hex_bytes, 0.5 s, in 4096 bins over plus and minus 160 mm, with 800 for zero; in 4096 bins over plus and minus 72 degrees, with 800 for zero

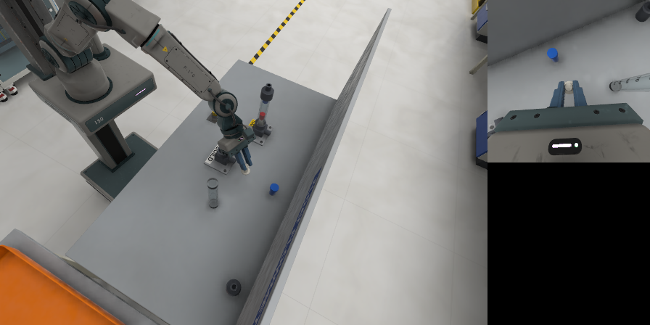R 67 697 415, 37 84 -38, -72 0 -70, 16. Camera 1664, 7 85 52, 100 -9 0

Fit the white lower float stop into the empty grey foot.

3DB7CC44877B7FF8CDFFF
